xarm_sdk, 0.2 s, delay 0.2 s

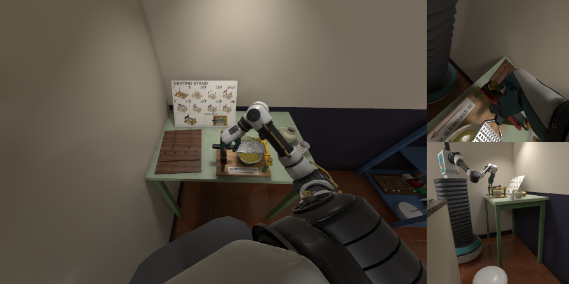R 399 -279 1019, 0 1 -100, 22 98 1, 20, tips 15 22 124, 14 70 125, 6 44 74, -10 40 66, -22 39 59. Base. Head -26 49. Camera 63 -38 1548, 59 -28 -75, -43 -90 0
arm.set_servo_cartesian([399.2, -279.4, 1019.4, 179.6, 0.2, 167.3])
arm.set_gripper_position(177)
arm.move_thumb(15.5, 21.9, 124.4)
arm.move_index(14.3, 70.1, 125.2)
arm.move_middle(6.5, 43.8, 74.2)
arm.move_ring(-9.8, 40.3, 65.9)
arm.move_little(-21.7, 39.0, 59.4)
base.move(0.0, 0.0, 0.0)
head.move(-25.7, 48.6)

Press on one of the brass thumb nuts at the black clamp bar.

arm.set_servo_cartesian([389.6, -287.2, 1019.5, 179.7, 0.1, 167.5])
arm.set_gripper_position(147)
arm.move_thumb(15.5, 22.0, 124.4)
arm.move_index(15.9, 63.7, 123.9)
arm.move_middle(6.4, 43.8, 74.4)
arm.move_ring(-9.8, 40.3, 66.0)
arm.move_little(-21.5, 39.0, 59.5)
base.move(-0.1, 0.0, 0.0)
